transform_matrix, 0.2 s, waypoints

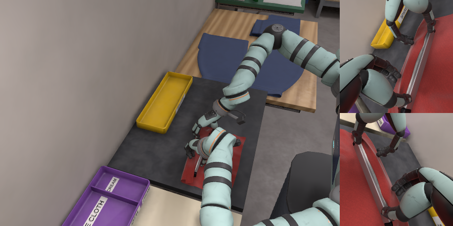R 511 -26 904, -1 0 -100, 85 52 -1, 34, tips 13 16 104, 18 63 105, 4 62 106. L 504 87 906, 0 0 -100, -87 48 0, 34, tips 13 -16 105, 17 -63 105, 4 -62 105. Base. Camera 340 679 1695, 29 -67 -68, -92 -39 -2
right matrix: -0.519 0.855 -0.008 0.511 0.855 0.519 -0.001 -0.026 0.004 -0.007 -1.000 0.904; gripper: 0.034; thumb: 0.013 0.016 0.104; index: 0.018 0.063 0.105; middle: 0.004 0.062 0.106
left matrix: -0.484 -0.875 0.000 0.504 -0.875 0.484 0.003 0.087 -0.003 0.001 -1.000 0.906; gripper: 0.034; thumb: 0.013 -0.016 0.105; index: 0.017 -0.063 0.105; middle: 0.004 -0.062 0.105
base: 0.000 0.000 0.000

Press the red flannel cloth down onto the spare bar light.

right matrix: -0.519 0.855 -0.001 0.511 0.855 0.519 0.002 -0.026 0.002 0.000 -1.000 0.898
left matrix: -0.485 -0.875 0.000 0.505 -0.875 0.485 0.003 0.086 -0.003 0.002 -1.000 0.898; middle: 0.004 -0.063 0.106
